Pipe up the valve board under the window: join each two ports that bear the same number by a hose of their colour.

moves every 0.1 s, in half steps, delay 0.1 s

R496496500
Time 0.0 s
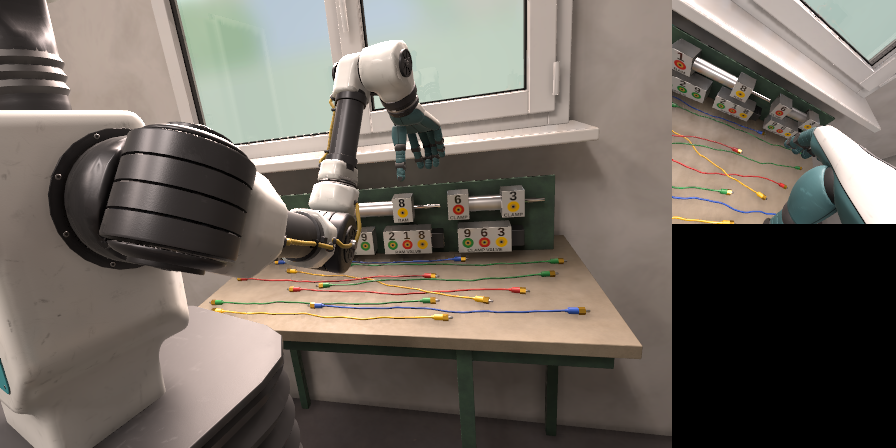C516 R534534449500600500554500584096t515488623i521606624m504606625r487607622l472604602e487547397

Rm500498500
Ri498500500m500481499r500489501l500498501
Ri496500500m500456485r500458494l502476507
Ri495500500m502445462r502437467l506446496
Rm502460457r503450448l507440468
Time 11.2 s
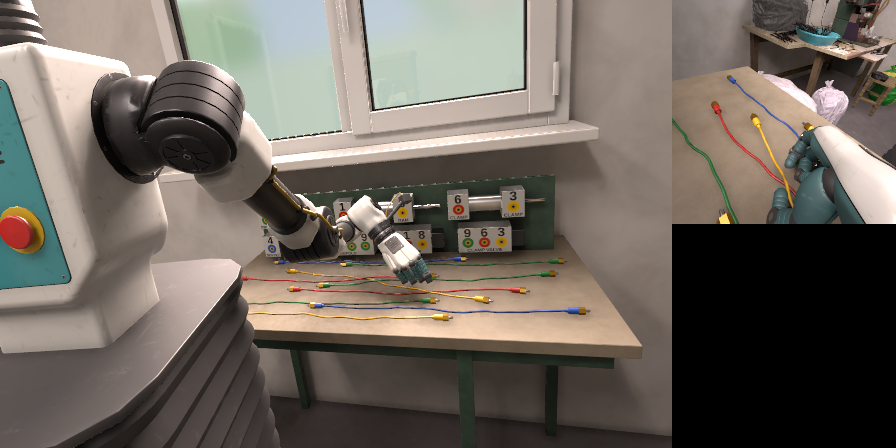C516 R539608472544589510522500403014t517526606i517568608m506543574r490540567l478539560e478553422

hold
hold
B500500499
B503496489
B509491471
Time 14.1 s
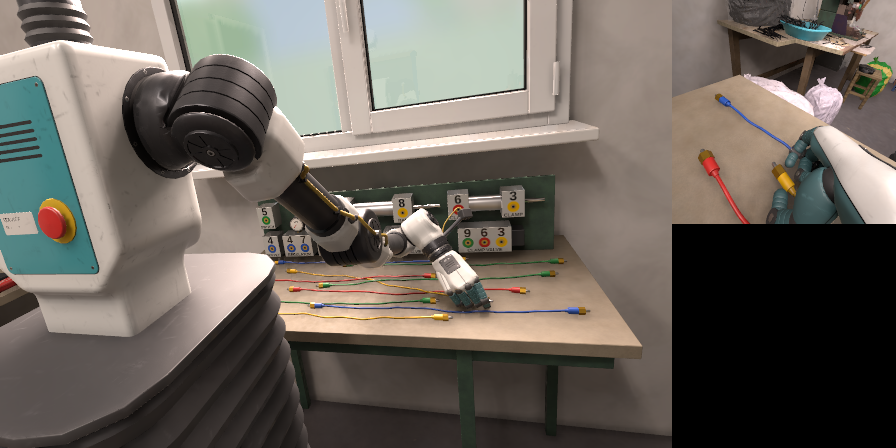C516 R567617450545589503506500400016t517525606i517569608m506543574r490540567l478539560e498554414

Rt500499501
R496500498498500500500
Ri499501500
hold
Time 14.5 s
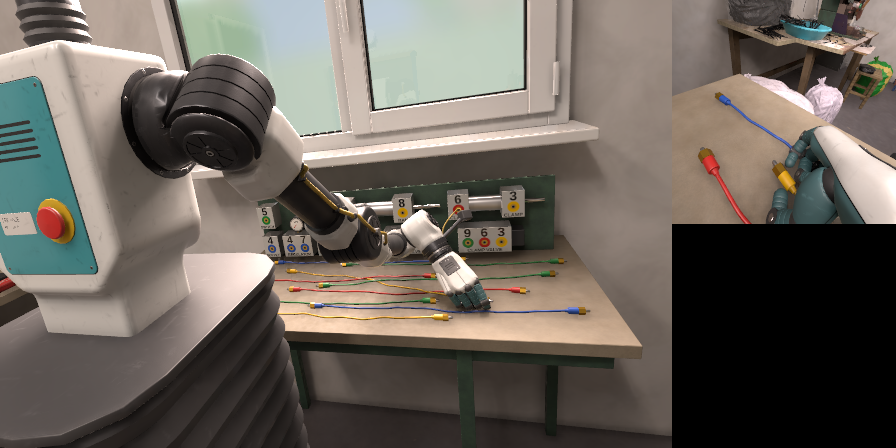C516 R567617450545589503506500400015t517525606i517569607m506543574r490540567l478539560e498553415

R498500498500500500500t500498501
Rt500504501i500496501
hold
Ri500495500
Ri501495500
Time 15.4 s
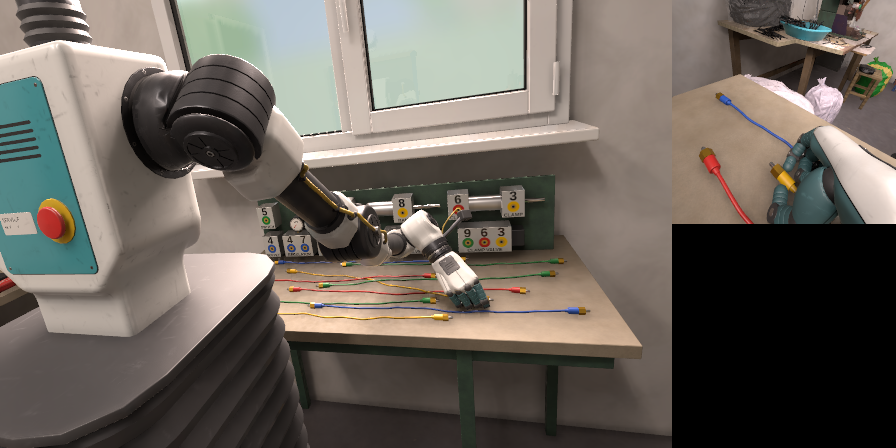C516 R568617451546589502506500400008t518529606i518562608m506543574r490540567l478539560e498553415

Rt501513495i502490494m500500497r500500497l501500497
Rt502521490i504484489
Rt502519490i503484490m500500497r500500497l501500497
Rt501515494i503485492m500500497r500500497l501500497
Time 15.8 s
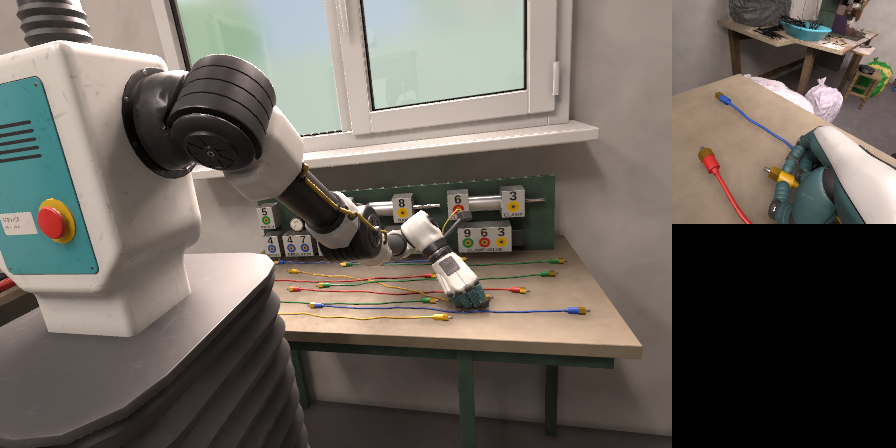C516 R568618451545589502505500400001t518534604i519557606m506543572r490540564l479539558e498552415

Rt501510497i502489495m500500497r500500497
Rt501508497i502490495m500500497r500500497l500500498
Rt501511495i502488493m500500497r500500497l500500498
R496498498t502516491i504484489m500500497l500500498
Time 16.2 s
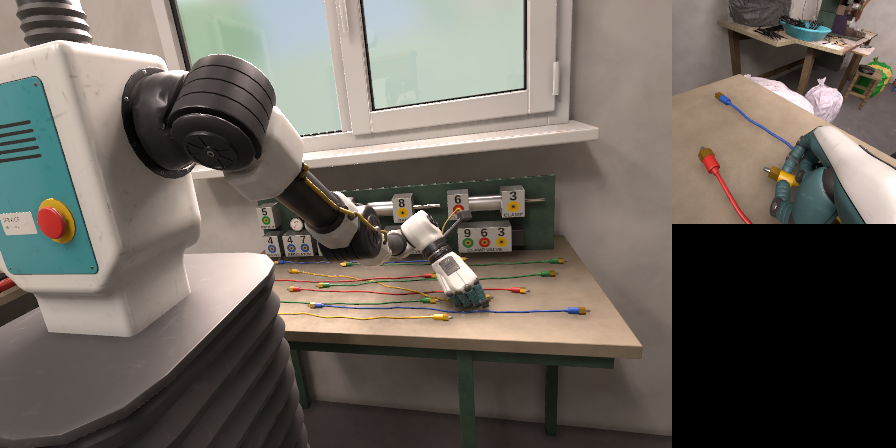C516 R567618451545589502505500400001t518535605i519557607m506543568r490540561l479539555e498552415

R490492502t503522487i502478484m500500497r500501498l500501498
R486484503t504524483i500477481m500500497r500501498
R494466500t505524483i505477482m500501498l500501499
R515446489t505521486i505480485m500501498r500501498l500501499
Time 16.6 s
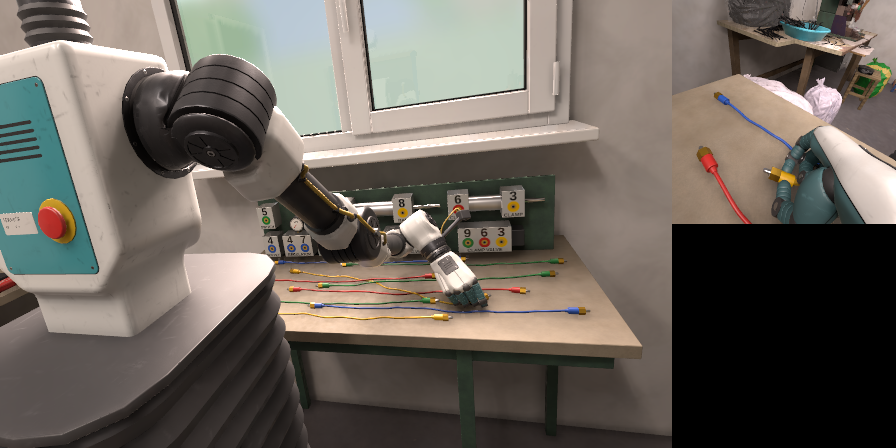C516 R566617451545589502506500400000t517535605i519557607m506543564r490540558l479540552e497553415

R545432468500496500500t504517490i504483488m500501498l500501498
R570426453500490500500t503512493i503486492m500501498r499501498
R589432438500486500500t501509495i502489494r499501499l500501499
R595442434500486500500t501509495r499502499
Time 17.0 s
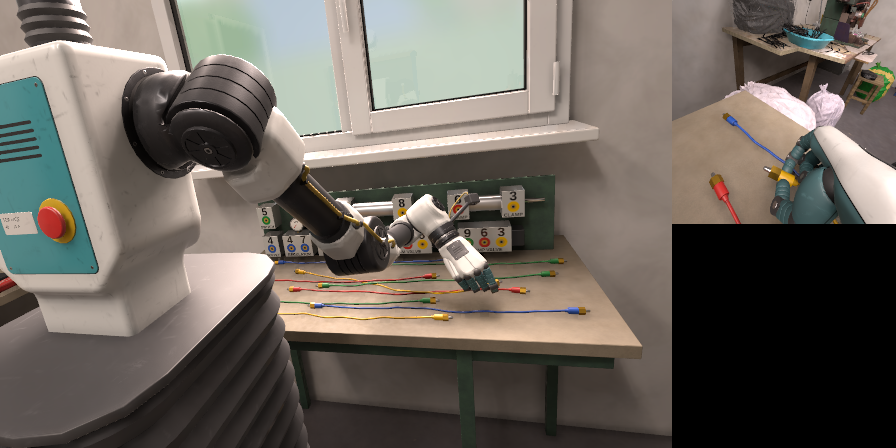C516 R574606446545589504508500400000t518535605i519557607m506545562r490541556l478541550e501557408

R601450430500486500500t501512493i503486491m500500501r500502500
R603458430500484498500
R605474429500484498500t501510495i502489493
R605486427500484500500
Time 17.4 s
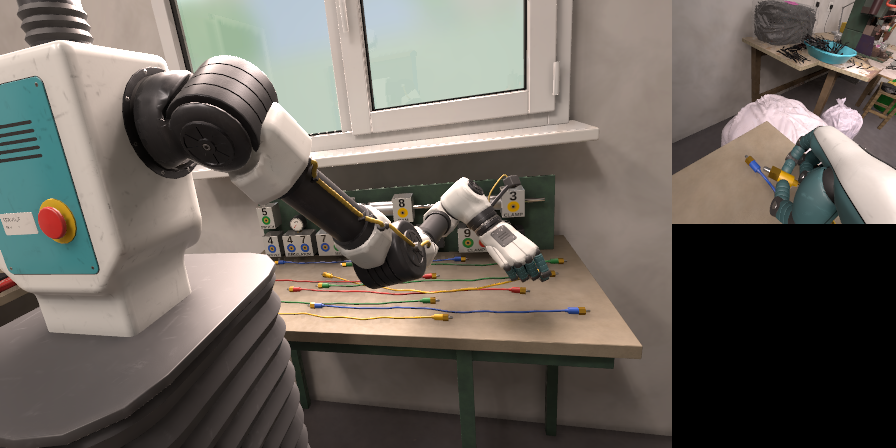C516 R594596434544589508518500402001t518535605i519557607m506545562r490543555l478542550e514557395

R607492427500484500500t502511494i503488492
R607496427500484500500t502514492i503485490l500500501
R609496427500484498500t502517490i504483488
R607496429500484498500t503520488i505481486
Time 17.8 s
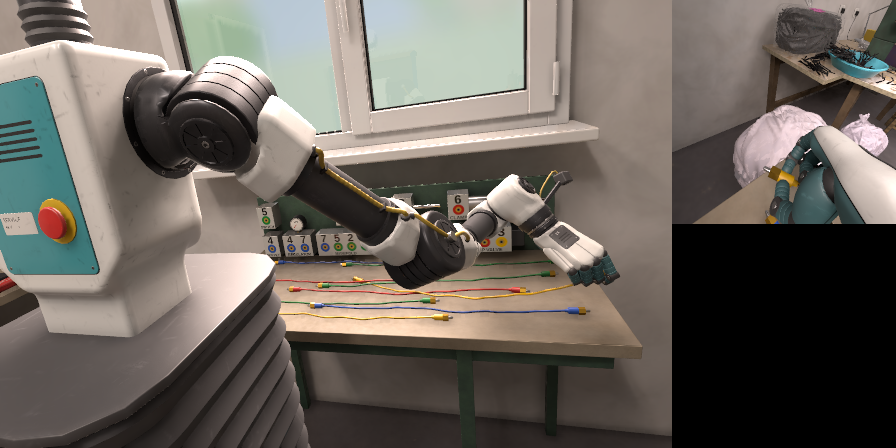C516 R615595420543589513529500404001t518535605i519557607m506545562r490543555l478542550e525552386

R597498438502478500500t503522486i505479483
R578506459504472502500t504524484i506477481
R522518509506464504500
R465528557508460506500t504526482i507474480
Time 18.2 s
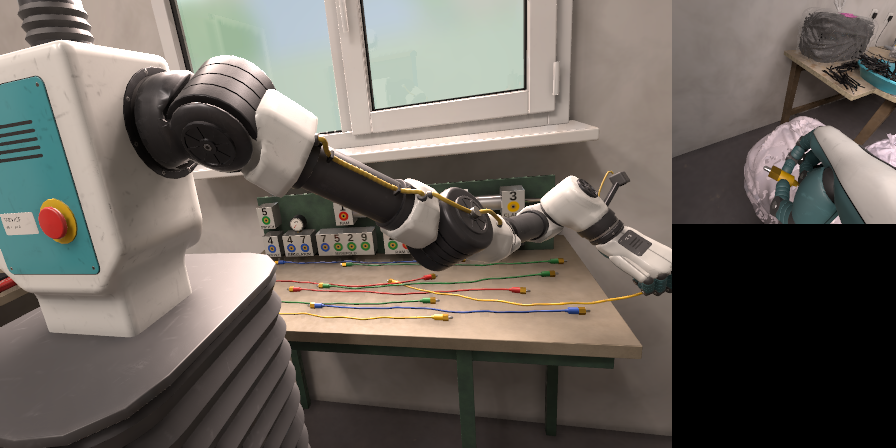C516 R633596409541589518540501408001t518535605i519557607m506545562r490543556l478542551e533544383

R418532579508460508500t503525483i506475481
R405530574506464510500t502522487i505478485m500500499l500500499
R412526554506470510500t502517491i504481488r500501499
R430520539504478510500t503520488i505479485r500500499
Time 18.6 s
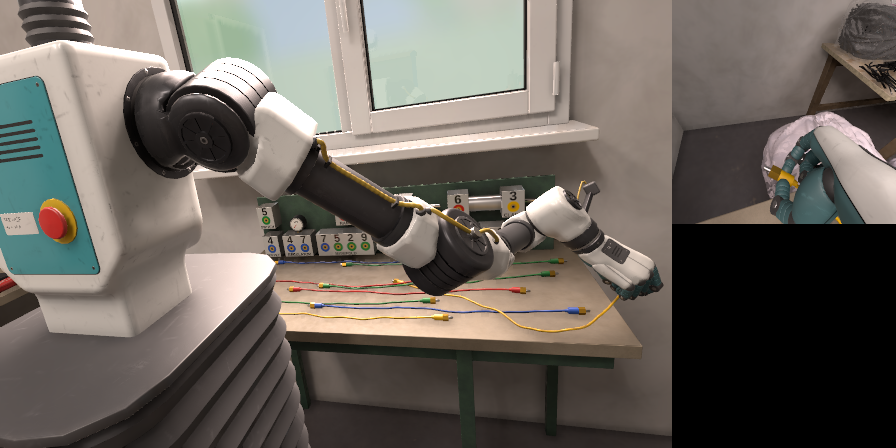C516 R626601419530590531562507422000t518536605i519557607m506545562r490543556l478542551e529551375

R459510518502488506500t504523485i506477482l501500500
Rm500500501
R494498500t503520488i505480486m500501500r499501500
Rt502515492i504484490m500501499r499501499l500500499
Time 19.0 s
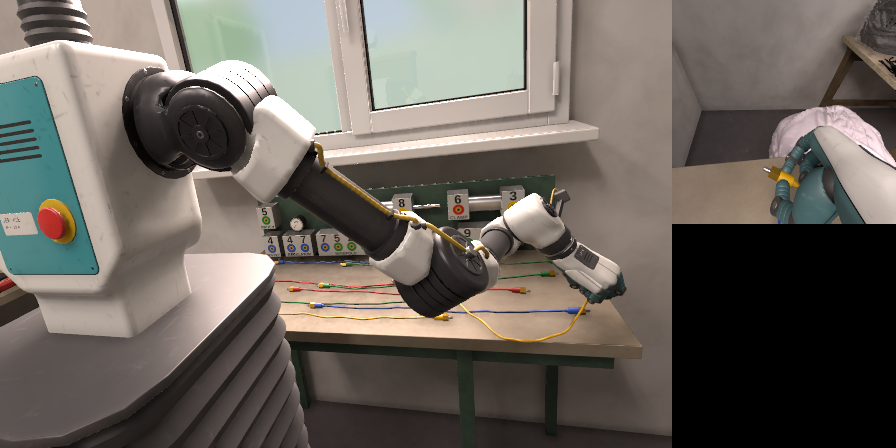C516 R614605426521591536571511430001t518535605i519557608m506545562r490543555l478542550e526555371

Rt502512494i503486492m500500499
Rm500499500r500499500l500500501 B500498503
B501492515
B502484532
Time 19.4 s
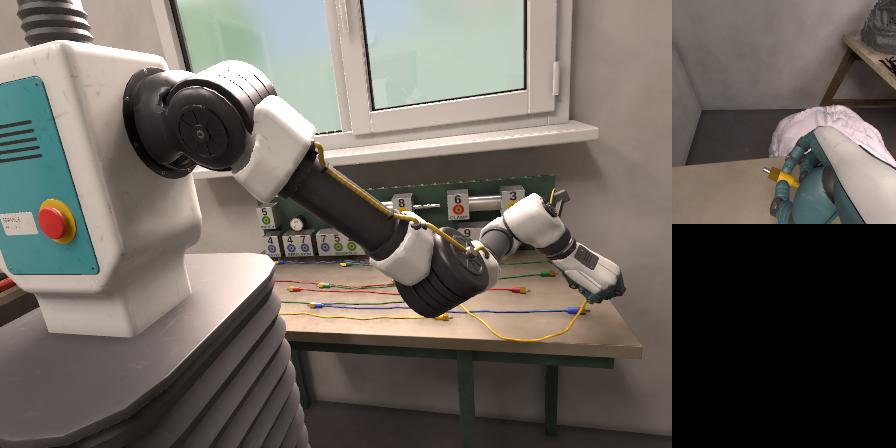C516 R614606426521591536571512431001t518535606i518557608m506546561r489544554l478542549e526555371

B503475549
B504469561
B504466567
B504466567
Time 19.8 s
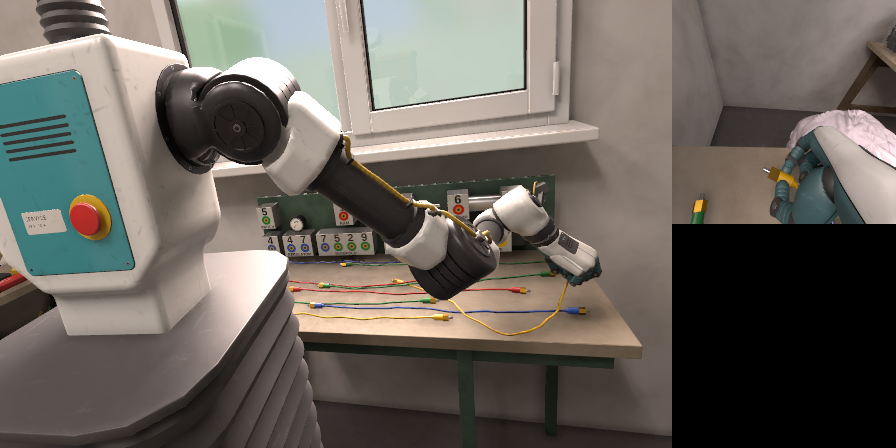C516 R614605449516591539579512440001t518535606i518556608m506545561r490543555l477542551e535555383

B504469562
B503474551
B502482537
B501491519
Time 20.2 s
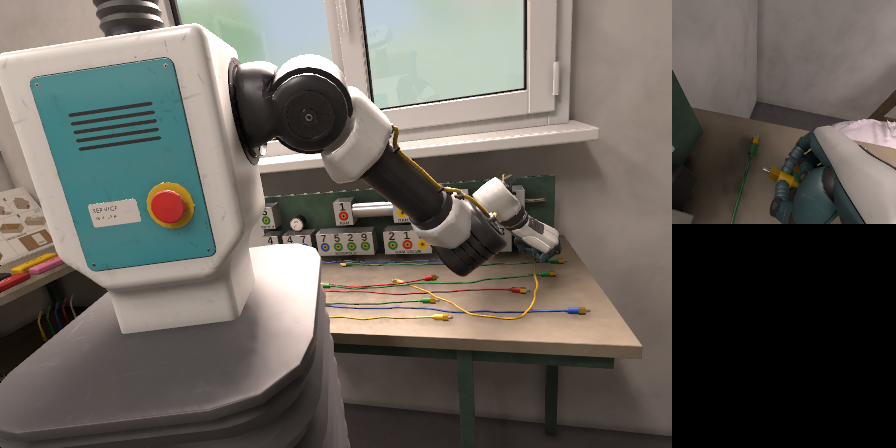C516 R611606478509591541588512454001t518535606i518556608m506545561r490543555l477542551e544555401

hold
hold
hold
hold
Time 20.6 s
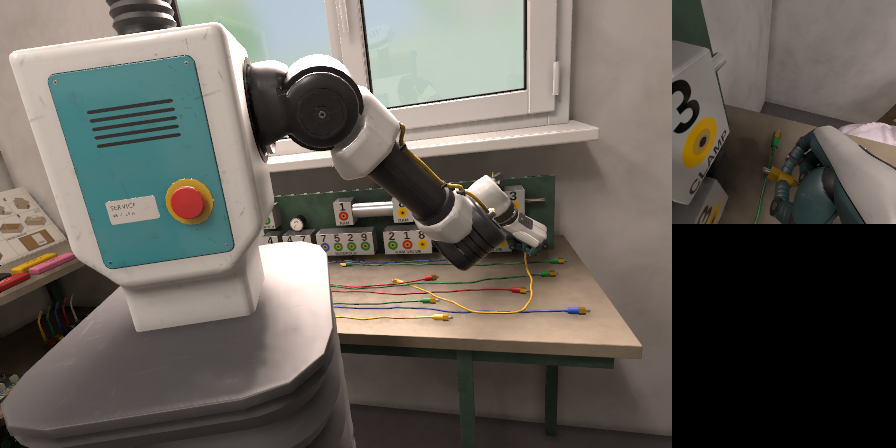C516 R608605487507591541590511459001t518535606i518556608m506545561r490543555l477542551e545555404

hold
hold
hold
hold
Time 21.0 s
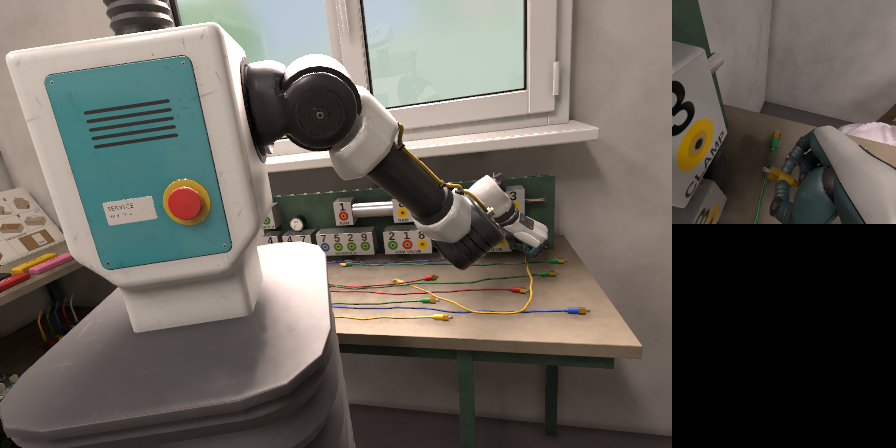C516 R609606487507591541590512459001t518535606i518556608m506545561r490543555l477542551e545555404

R472496503502492502500
R446500508502484506500
R430504507502478508500
R434504503500480508500
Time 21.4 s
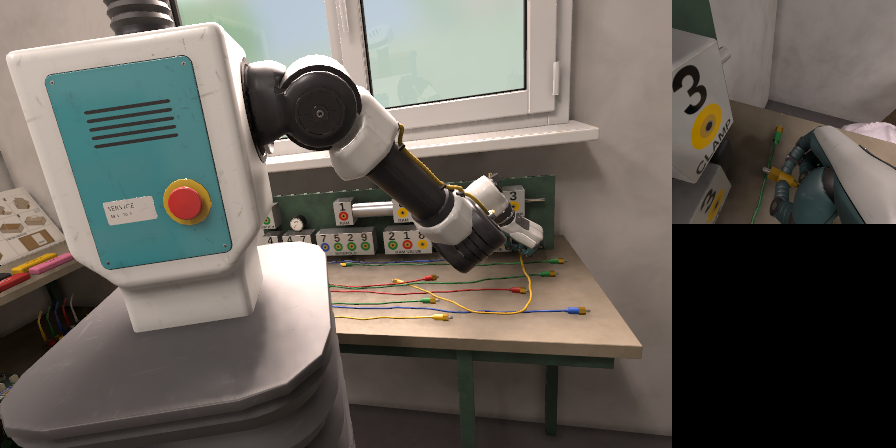C516 R606606487505591542591513462001t518535606i518556608m506545561r490543555l477542551e545556402

R456502500500486506500
R480498501
hold
hold
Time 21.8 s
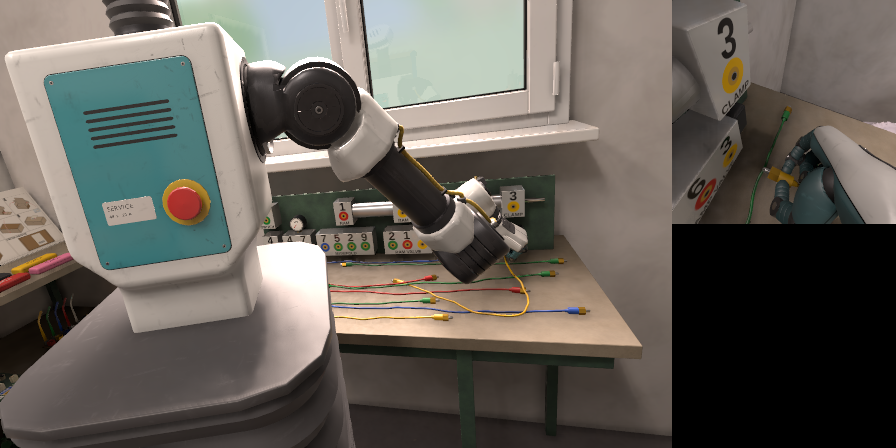C516 R595607488496591542595517472001t518535606i518556608m506545561r490543555l477542551e544558398

hold
hold
R504494508498500500500
R507494520498498500500
R509494528496498500500
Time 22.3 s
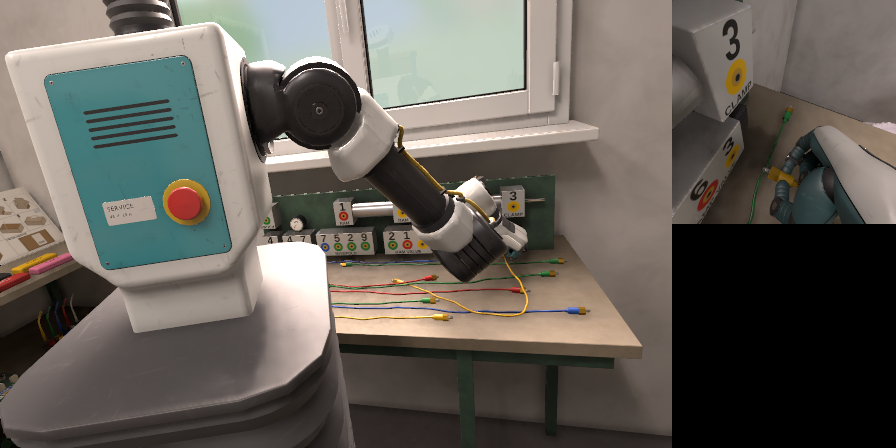C516 R595607489496591542595517472001t518535606i518556608m506545561r490543555l477542551e544558399

R507494528496496500500
R507492528
R507492524498498502500
R505494520498498502500
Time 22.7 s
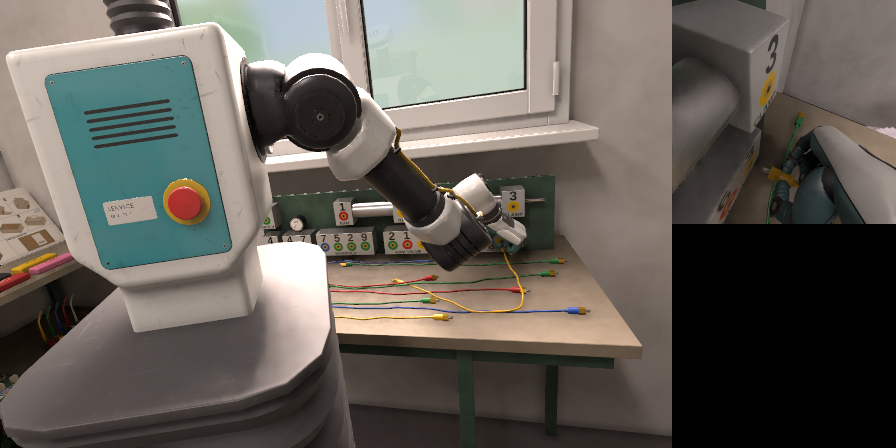C516 R597607494495592539595517474001t518535606i518556608m506545561r490543555l477542551e541556407

R503494516
R501496512
R502494510
R500496506
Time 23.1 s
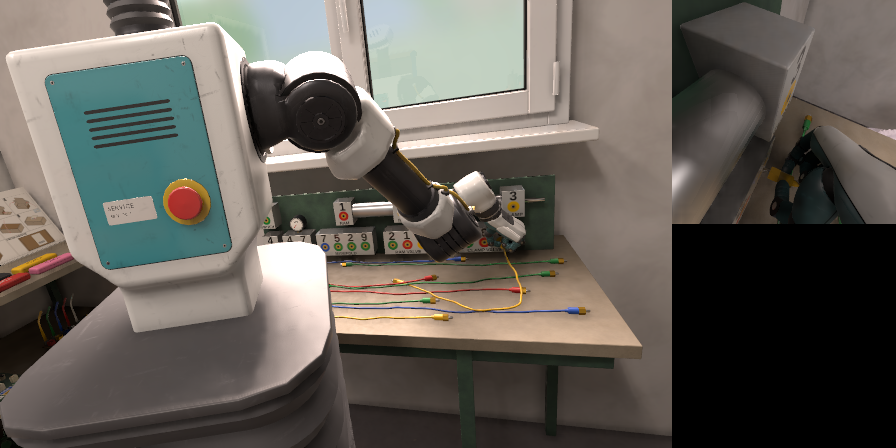C516 R598606498493592538595518475001t518535606i518556608m506545561r490543555l477542551e539555413

R500494504t502514493i503485490m500500501r500500501
Rt503517491i504482488
Rt504520488i505480485
Rt504523486i505478482
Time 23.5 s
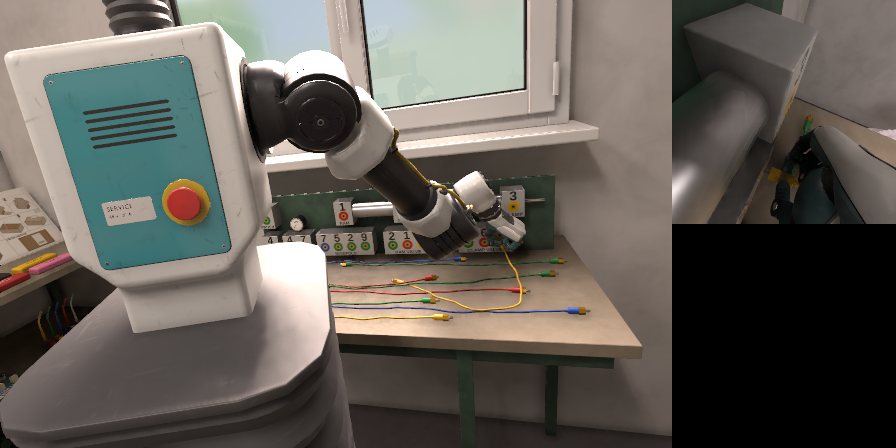C516 R598606499493592538595517474001t517535606i519556608m506545562r490543556l477542551e539554415

R498494504500504498500t505526482i506475479
R498492510498510500500t505527481i507475478
R497492516498514500500
R499490520498516500500
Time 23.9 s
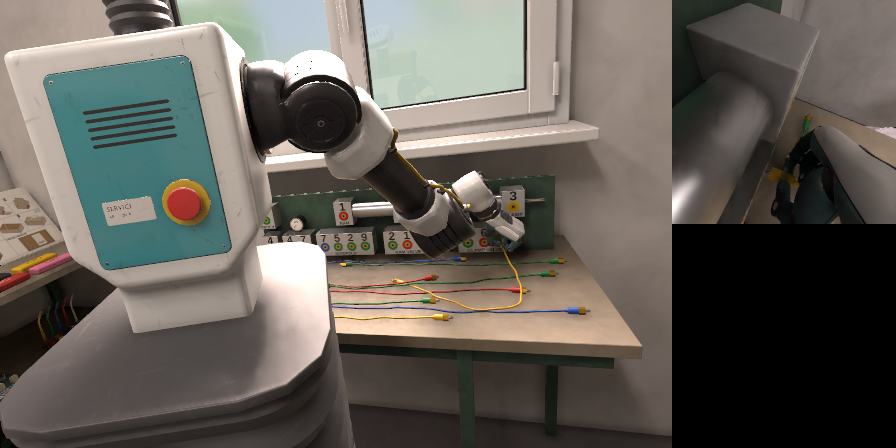C516 R598606499495593538594517470000t517535606i519556608m506545562r490543556l477542551e538554416

R499488522500516500500i507474478
R499488524500514500500
R499488524500510500500
R499488526500508500500
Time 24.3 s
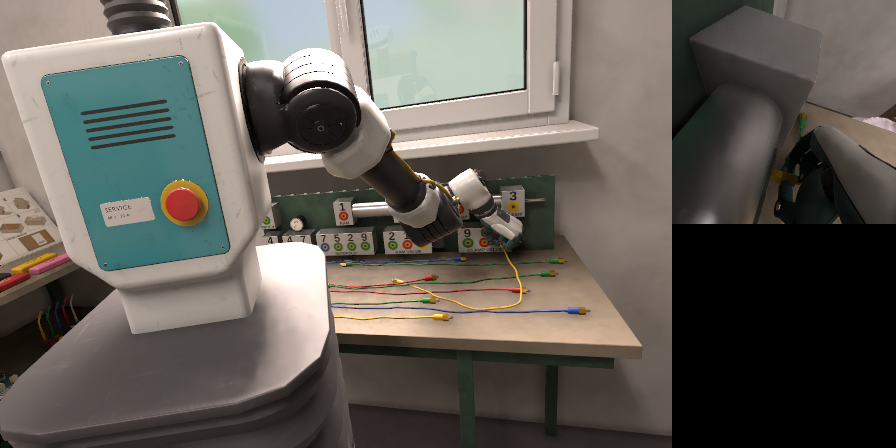C516 R599606501498593536590517461000t514536605i518557608m506545562r490543556l477542551e534551423

R499488522500508500500
R499486526
R499484526502504498500
R499484528
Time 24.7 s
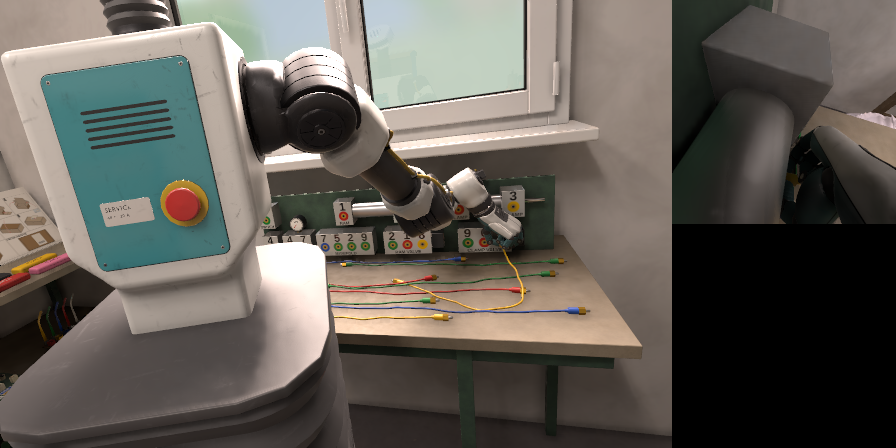C516 R599606502500594535588517456000t513537605i518557608m506545562r490543556l477542551e533548428

hold
hold
hold
R501486522506490500500
R501488516508482498500
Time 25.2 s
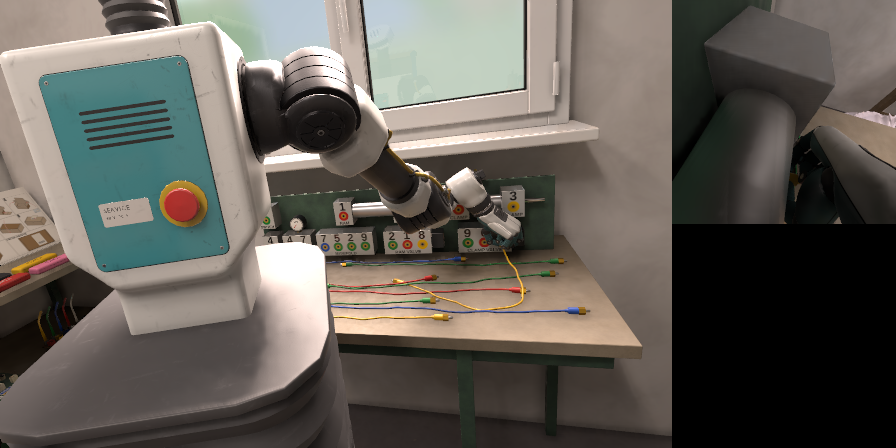C516 R599606502501594534588516454000t512537605i518558608m506545562r490543556l477542551e532547430

R502488510508476498500
R502490506508476498500
R502492502508476498500
R500492498506478498500
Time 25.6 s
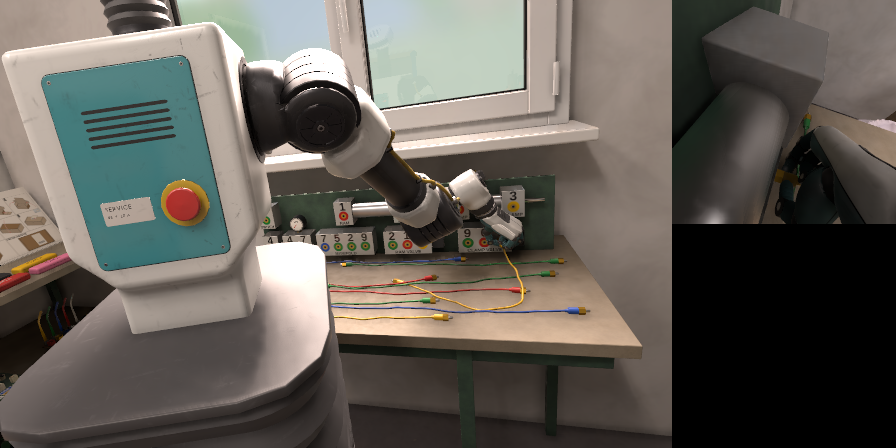C516 R599606502497592538592517466000t514537605i518557608m506545562r490543556l477542551e535551422

R500492500504484500500
hold
hold
hold
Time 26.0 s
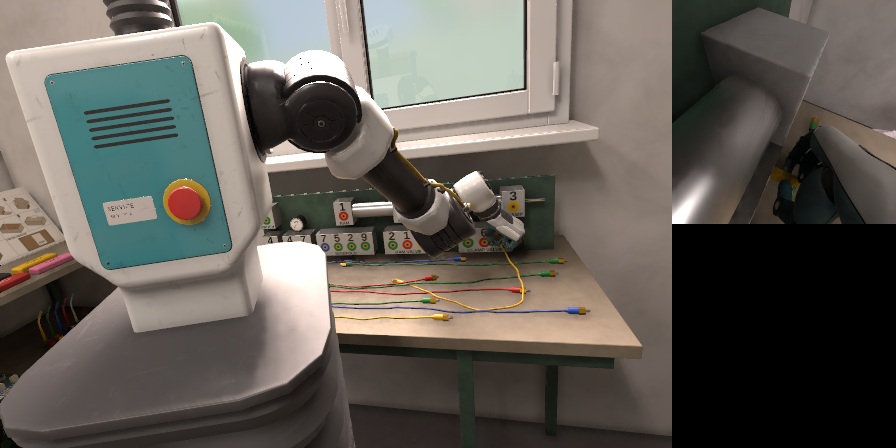C516 R599606501493592540595518475000t516536605i518557608m506545562r490543556l477542551e538553417

R500492498500500500500
R500494492t506526481
hold
R500494492498500498500
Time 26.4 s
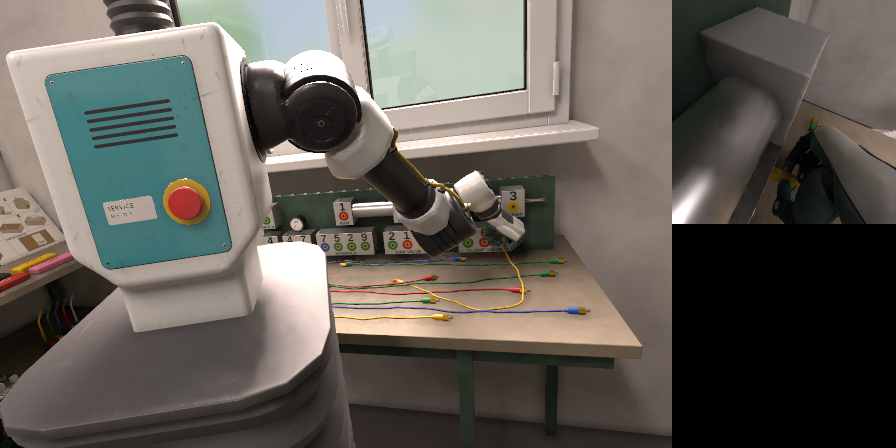C516 R599606501493592540595518476000t516536605i518557608m506545562r490543556l477542551e538553416

hold
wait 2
R498494496
hold
hold
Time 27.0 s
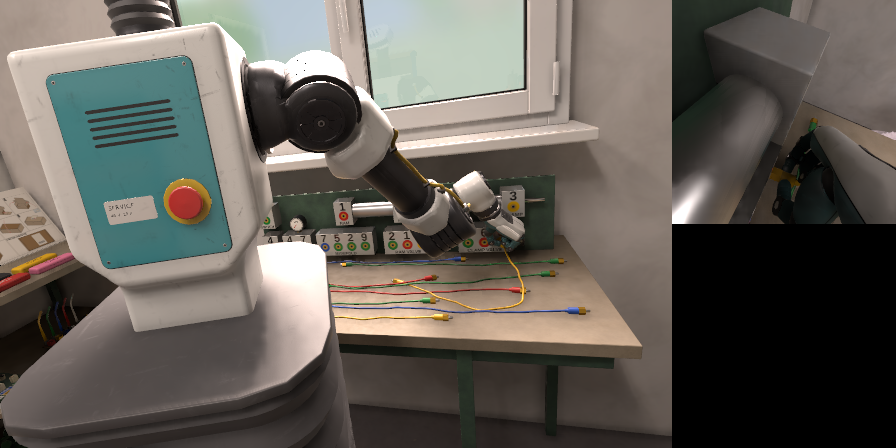C516 R599606501494592539595517476000t516536605i518557608m506545562r490543556l477542551e538553416

hold
Rt503517490i504482489
Rt501503499i501496499
Rt500498500i500502500
Rt500496500i499504499
